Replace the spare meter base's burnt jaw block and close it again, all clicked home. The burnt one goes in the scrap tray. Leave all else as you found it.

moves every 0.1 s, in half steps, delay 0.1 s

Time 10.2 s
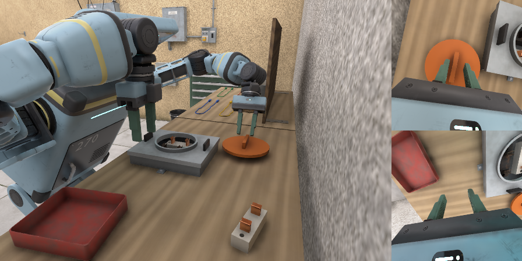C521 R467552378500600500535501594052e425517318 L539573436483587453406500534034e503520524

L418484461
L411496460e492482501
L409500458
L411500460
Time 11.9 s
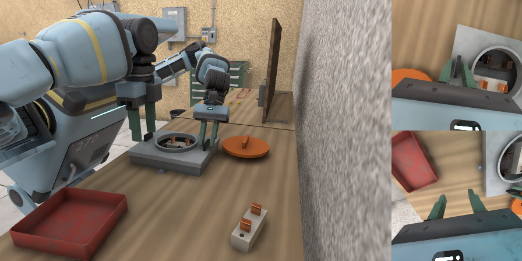C521 R467552378500600500535501594052e425517318 L506579420483587453406500534017e500513520

hold
hold
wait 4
L500482500
L501464502
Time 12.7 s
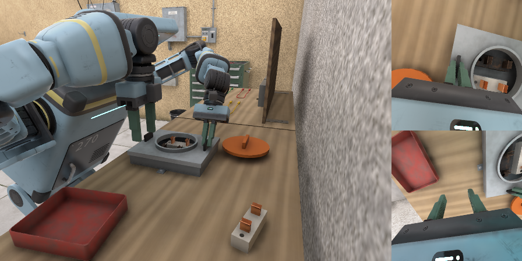C521 R467552378500600500535501594052e425517318 L506578420483587453406500534007e500512520

L503444514
R499500503 L511436530
R504506518 L523454558e487508553
R510512535 L530482583e486526573
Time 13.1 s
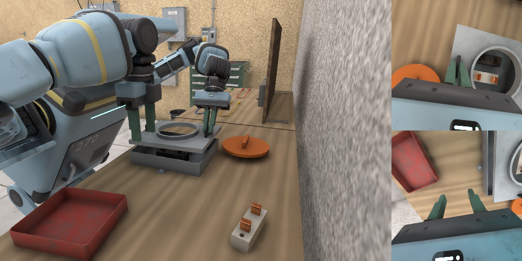C521 R467553380500600500535500594052e426516318 L509567427484587453406501535007e497510527

R516522558 L534496596
R519528576 L535498598
R522530586 L534500596
R524532591502500499500e561494563 L534500594
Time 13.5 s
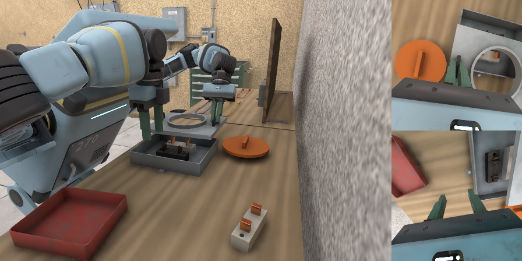C521 R471558395499600499535501594052e437516328 L516566448484587453406501535007e492517544

R523534594e558496566 L536500595
R522534592e555498570 L536498593
R521540588e552508568 L532498588
R520548580e547514566 L529498581
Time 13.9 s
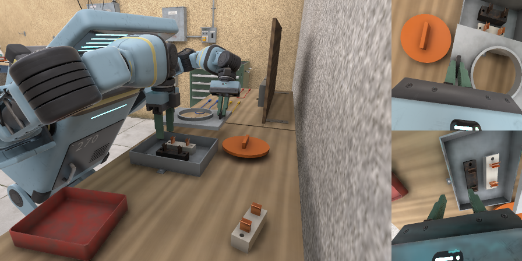C521 R476566415500600500535500594052e449516343 L524566468484586453406501535007e486523555

R514562557e536522547 L522500562
R510570535 L514498540
R505560513 L506498517
R501542502 L501498504
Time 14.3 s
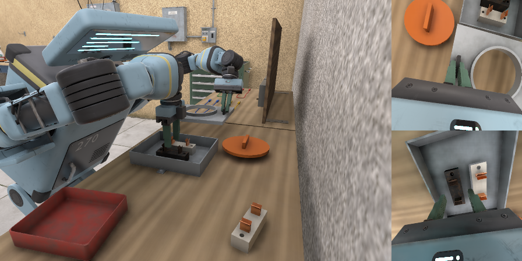C521 R479578424499600500535500594052e455520350 L527567478484587453406501535007e483525559

R497520499
L500498500501500504500
R500500500
hold
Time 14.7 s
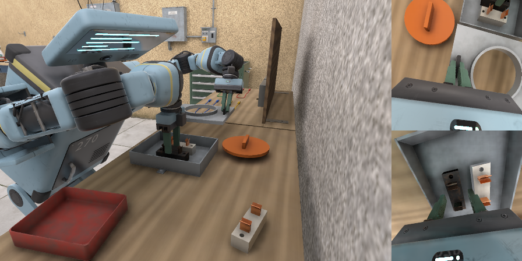C521 R479582424500600500535500594052e456523350 L527566478483587453406500534007e483525559

hold
L498498501
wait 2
R499516498
R498530494
R498534494
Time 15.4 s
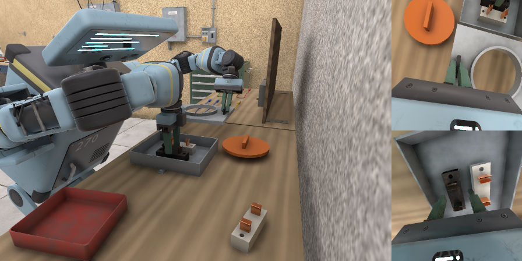C521 R479584423500600500535500594052e456524350 L527567478483587453406500534007e483525559

R499530498
R500518500
hold
hold
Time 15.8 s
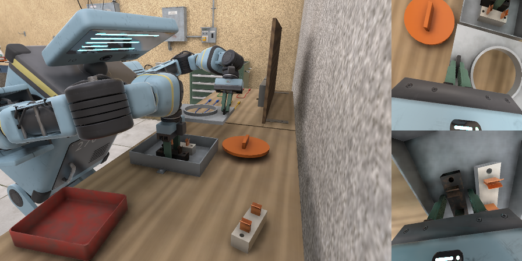C521 R478590423500600500535500594052e457527349 L527567478483587453406500534007e483525559

R500500500500500500460
R500500500500500500460
R500500500500500500460
R498500501500500500464
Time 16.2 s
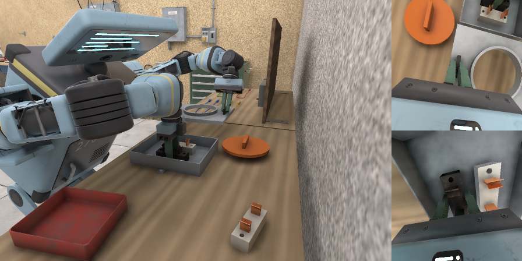C521 R479590423500600500535500594036e457527349 L527567478483587453406500534007e483525559

hold
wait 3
R500486500
R500472500
R500450500
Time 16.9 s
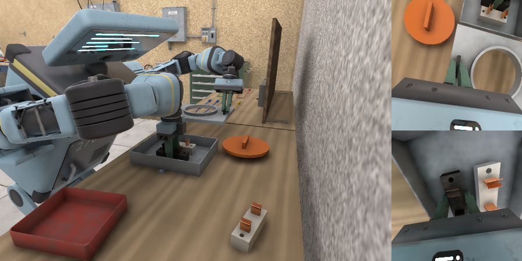C521 R478587423500600500535500594035e456526349 L527567478483587453406500534007e483525559

R499440498e487462500
R493422487500504500500
R484416472500510500500
R469444443500520500500
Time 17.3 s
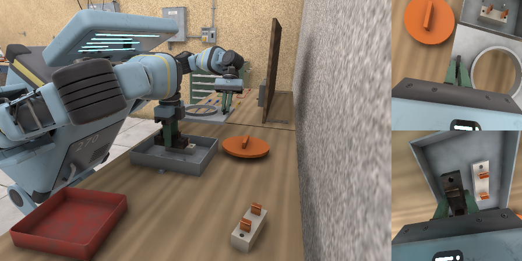C521 R478574421500600500537500593035e454520349 L527567478483587453406500534007e483526559

R456476418500528500500
R452494407500532500500e435496413
R449498406500532500500e429498419
R449500406498532501500e422504420
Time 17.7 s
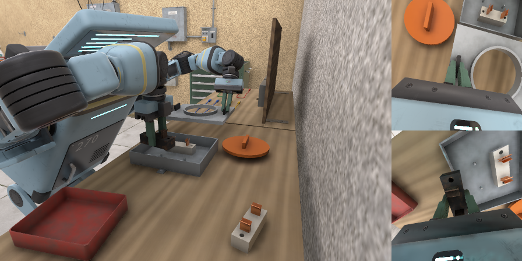C521 R468569404501600500555499583035e443516334 L527567478483587453406500535007e483526559

R449502406499532503500e415508424
R449502406501534502500e408516427
R449500406500534500500e402520433
R449500406498532501500e397524439
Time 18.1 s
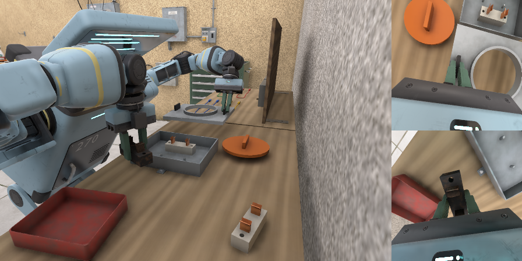C521 R457569383500600501574499567035e424518317 L527567478483587453406500535007e483526559

R449500406498532501500e394528449
R449502406498532501500e391536456
R450502408498532501500e390538465
R451502409500530500500
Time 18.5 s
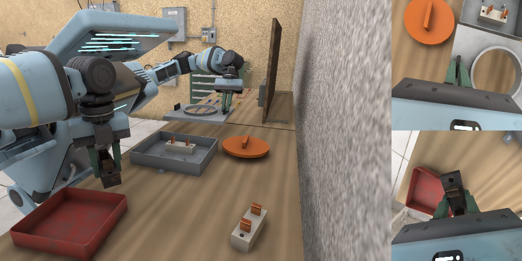C521 R446570363500600500588500547035e401525305 L527567478483587453406500535007e483526559

R458504419500528500500
R472516444499520503500
R486524473
R495518491498502501500
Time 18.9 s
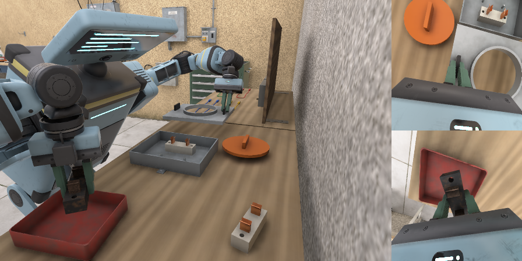C521 R438572348500600500595500531035e381534301 L527566478483587453406500534007e483525559

hold
hold
hold
R502512499
R500530500
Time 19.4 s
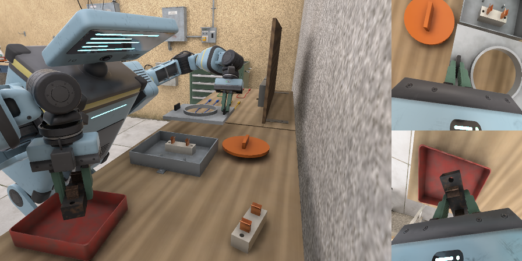C521 R438574348500600500595500531035e380536301 L527567478483587453406500534007e483525559

R500546500
R500554500
R500548500
R500536500
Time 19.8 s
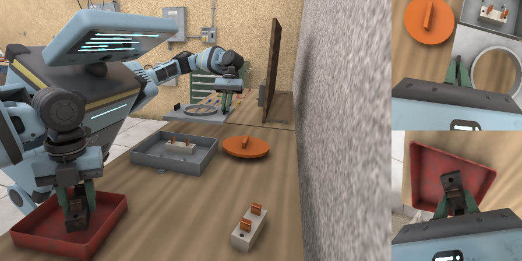C521 R438583348500600500595500531035e379539300 L527567478483587453406500534007e483525559

R498524501
R498518501
hold
R500502500
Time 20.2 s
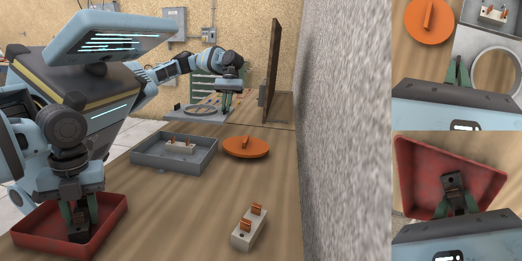C521 R438590348500600500595500531035e378541300 L527567478483587453406500534007e483525559

hold
hold
R499504498500500500523
hold
R500500500
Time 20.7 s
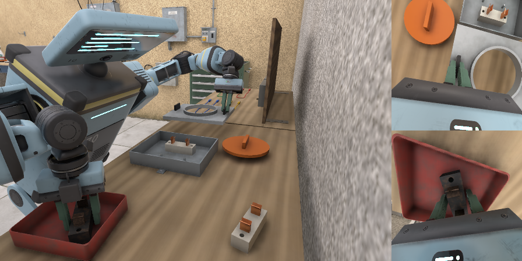C521 R438590348500600500595500531053e378541300 L527567478483587453406500534007e483525559

hold
R500488500
R500468500
R504442501500502500500e507474502
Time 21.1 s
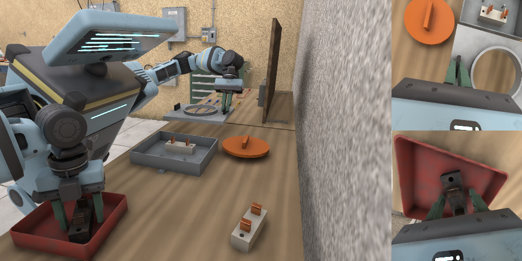C521 R438588348500600500595500531058e378541300 L527567478483587453406500534007e483525559

R513418500500504500500e520466503
R538422499500510500500e542462504
R573450497501522502500e570462507
R600476496501530502500e587464511
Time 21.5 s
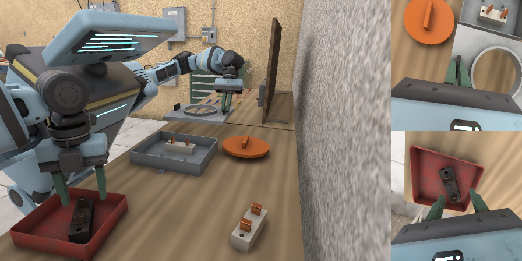C521 R444573348500600500597500525058e383534301 L527567478483587453406500534007e483526559

R609496495500532500500e589470517
R611502494499532498500
R611504494499534498500
R611504494500534500500
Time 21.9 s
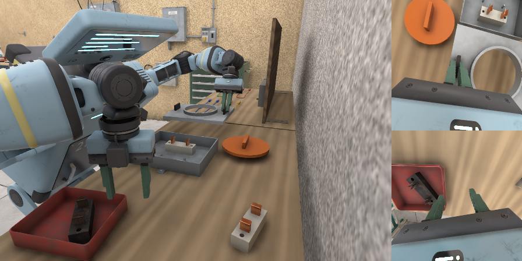C521 R468571347499600500600501501058e402528304 L527566478483587453406500534007e483525559

R615504495499534498500
R613504496499532498500e585488542
R613504496499532498500e583486549
R611504494499532498500
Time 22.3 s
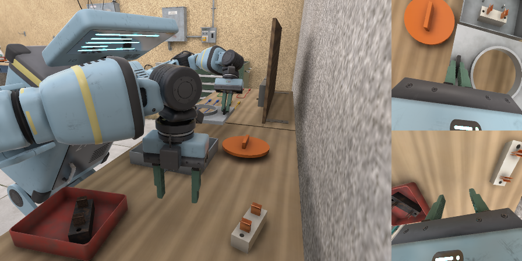C521 R495572346499600500596501473058e425525315 L527567478483587453406500534007e483525559

R612506494499534498500
R608506493499532498500
R598504495499530498500
R583508494499526498500
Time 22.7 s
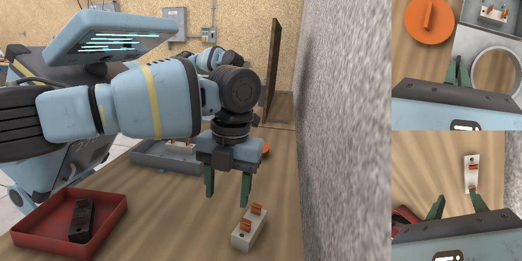C521 R515572345499600500589501454058e439525325 L527567478483587453406500534007e483525559

R554520496499516498500
R526528497499508498500
R511518496
hold
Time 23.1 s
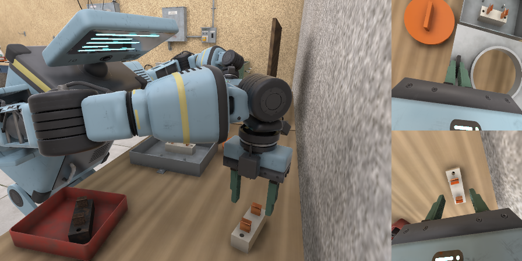C521 R526576344500600500583500444058e449528336 L527567478483587453406500535007e483525559

R500500500
hold
hold
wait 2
R500516500
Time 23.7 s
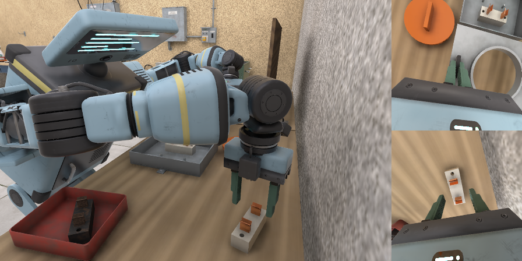C521 R526576344500600500583500444058e450529336 L527567478483587453406500534007e483525559

R498532501
R498548501
R500554500
R500550500
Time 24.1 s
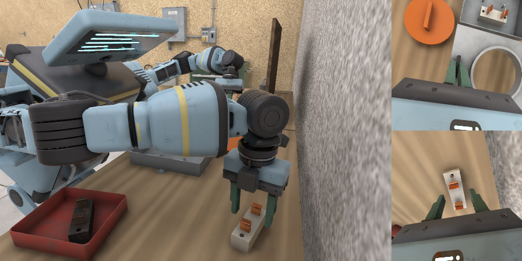C521 R526586344500600500583500444058e449533334 L527567478483587453406500534007e483526559

R500534500
R500518500
hold
hold
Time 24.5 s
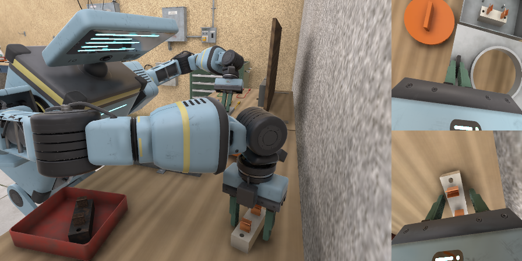C521 R526590344500600500583500444058e449536334 L527567478483587453406500534007e483526559

hold
R498500501500500500460
R498500501500500500460
R499498498500500500460
R500498500500500500464
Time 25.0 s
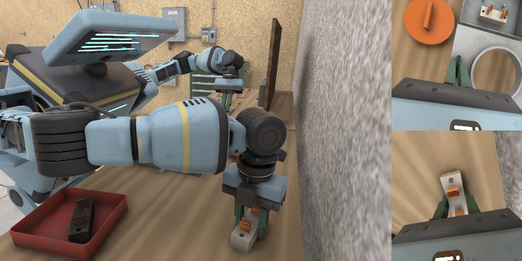C521 R526590344500600500583500444036e449536334 L527567478483587453406500534007e483525559

hold
hold
R500488500
R500470500
R499446503500498500500
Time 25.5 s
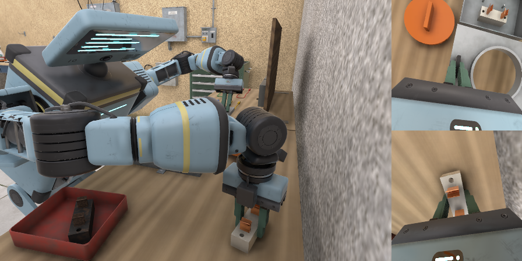C521 R526590344500600500583500444035e449535334 L527567478483587453406500534007e483526559

R496422506500496500500
R485416524500486500500e491454505
R470430551500468500500e483456495
R457458571498452501500e481470488
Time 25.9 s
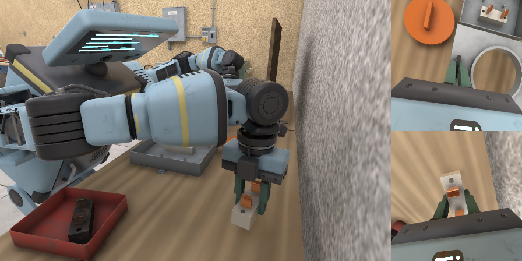C521 R525575347500600500586500449035e448528335 L527567478483587453406500535007e483525559

R451480581500446500500e484484485
R446492587501442502500e485490486
R445498590501440502500e491494493
R448500591501442502500e496494499
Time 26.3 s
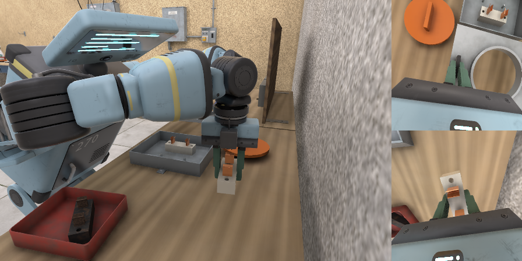C521 R514570364500600499599500485035e444523332 L527566478483587453406500535007e483525559

R448500591503442501500e502494506
R446498592502440499500
R448498591500440500500
R446498592500442500500
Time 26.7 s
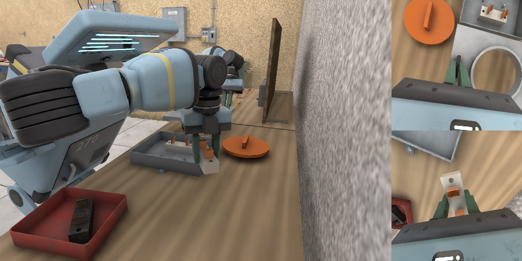C521 R502570383500600500596500529035e444522333 L527567478483587453406500534007e483526559

R447500589501442502500
R447500589501442502500
R447498589500442500500e522490539
R447502589500444500500
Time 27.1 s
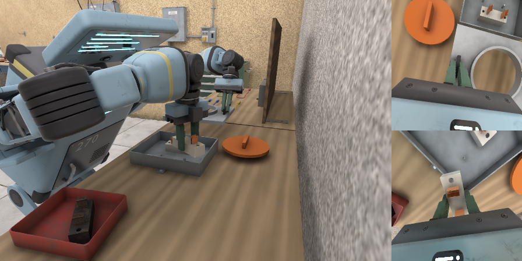C521 R489570405500600500569500572035e450521341 L527567478483587453406500534007e483526559

R449512584500446500500
R459530568501454502500
R473552544502470499500
R487560522502486499500
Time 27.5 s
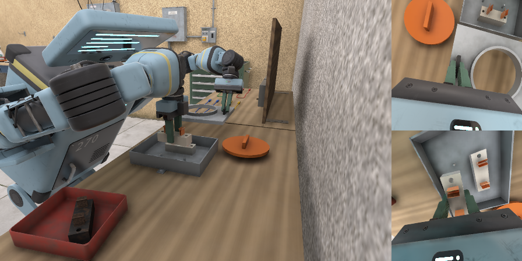C521 R480573420500600499541501591035e454522348 L527567478483587453406500534007e483526559

R494550508
R501528502
R500512500500500500500
hold
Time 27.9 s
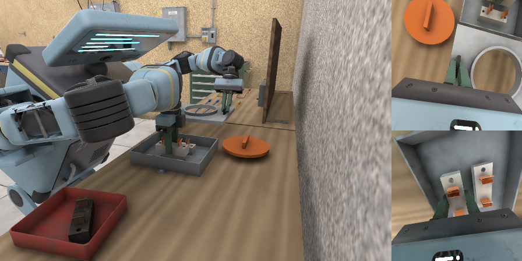C521 R478584423500600500535500594035e457528349 L527567478483587453406500534007e483526559

hold
hold
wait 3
R499510498
R501522497e501508497
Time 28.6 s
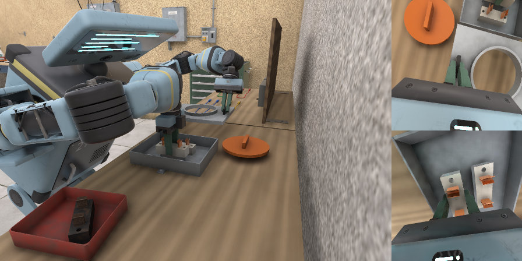C521 R478585423500600500535500594035e457529349 L527567478483587453406500534007e483526559

R499530498e503510501
R500532500e503512503
R500534500
R500532500
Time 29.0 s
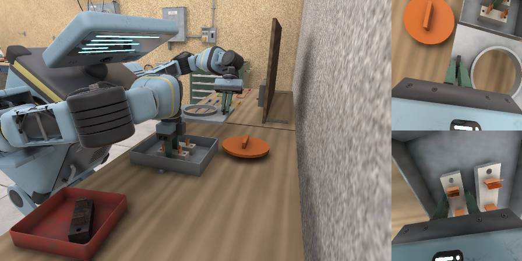C521 R478590423500600500535500594035e457530349 L527567478483587453406500534007e483526559

R501534497
hold
R499534498500498500500
hold
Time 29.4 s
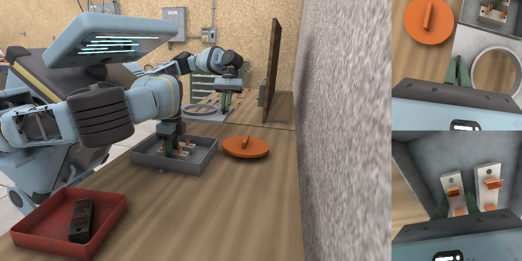C521 R478590423500600500535500594035e457531349 L527566478483587453406501535007e483527559

hold
R501514497
R501498497
R499494498
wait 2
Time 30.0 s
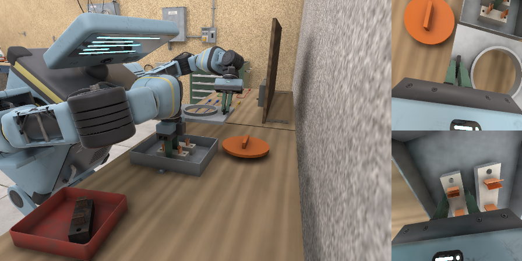C521 R478590423500600500535500594035e457530349 L527567478483587453406500534007e483527559

hold
hold
R502494499500498500517
hold
hold
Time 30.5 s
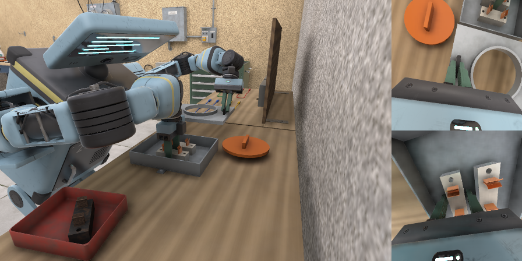C521 R479589423500600500535500594052e457530349 L527566478483587453406500534007e483527559

R497500499500500500500
R497490499
R500470500
R499442498 L495498491
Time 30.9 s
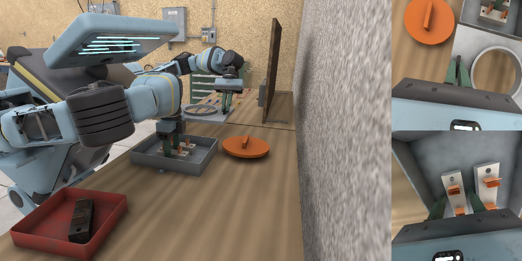C521 R478586423500600500535500594052e457529349 L527567478483587453406500534007e483527559

R498416494 L489498476
R493412475 L481498454
R484426444e462466454 L473498431
R478452414e450480431 L468498418
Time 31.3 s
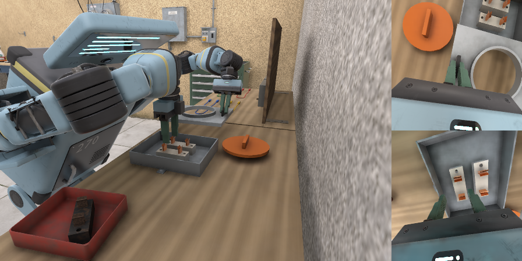C521 R477568417500600500535500594052e452521344 L524567468483587453406500534007e486524555

R474474399e440496415 L465498408
R472488393 L464498407
R472492393 L464498407
R471492396 L465498408e528474435
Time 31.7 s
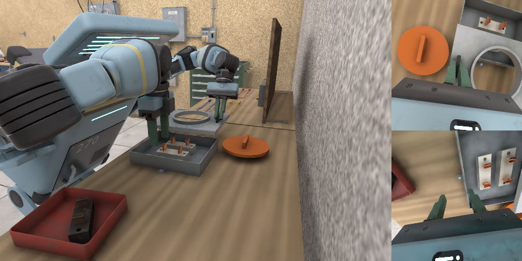C521 R472565397500600500534500594052e442521330 L517567451483587453406500534007e490519547

R472492399 L465498408e526476431
R476494415 L464498407e524476425
R483496440 L464498407e521476422
R492496465 L470510423
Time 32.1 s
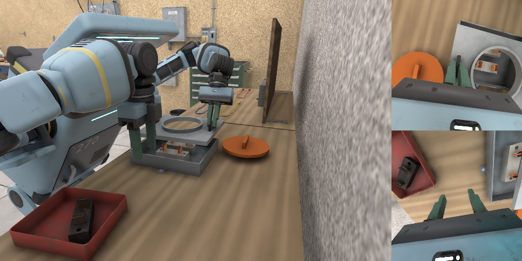C521 R466563377500600501534499594052e426525315 L510567430483587453406500534007e496513532

R497498486 L482532451
L492546477
L497540492
L500532500
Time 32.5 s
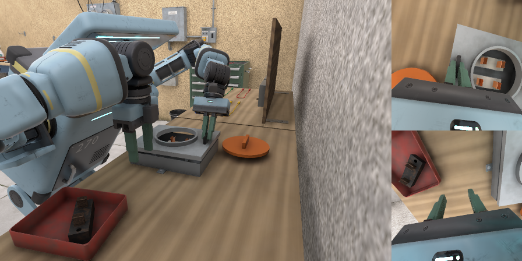C521 R466563374500600500534500594052e423526313 L506574420483587453406500534007e499511521

L499526503
L499518503
L501508502
hold
